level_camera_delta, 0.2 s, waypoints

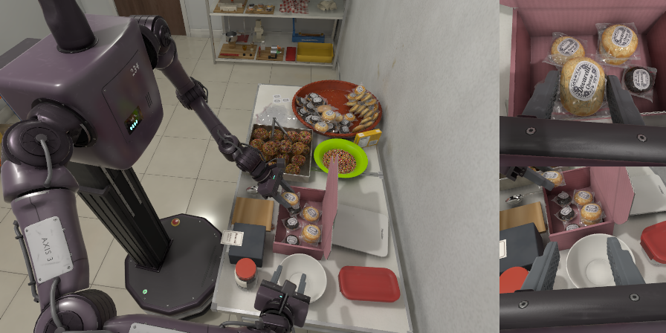R 80 731 258, 31 52 80, 93 0 -36, 50. L 110 850 566, 65 72 -23, -32 -1 -95, 49. Base. Camera 971, -2 77 64, 100 3 0

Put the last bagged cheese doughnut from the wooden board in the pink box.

R500500500500500500500 L532500499501484500499 B500500500
